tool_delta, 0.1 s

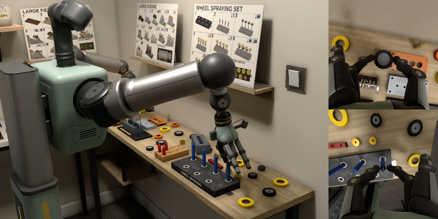R 203 609 1256, 12 99 3, 45 -3 -89, 15, tips 0 -17 145, 23 87 141, 0 15 146, -23 87 141. L -121 652 2073, 41 86 31, 60 1 -80, 43, tips 0 32 145, 23 -92 138, 0 -29 147, -23 -91 138. Base. Camera 718, -2 31 95, 100 5 0

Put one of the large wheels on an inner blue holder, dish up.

R503501480500500500521t500488500i500508494m500512500r500508494 L495551478496499506485t500496499i500500499m500504499r500501501 B500500500
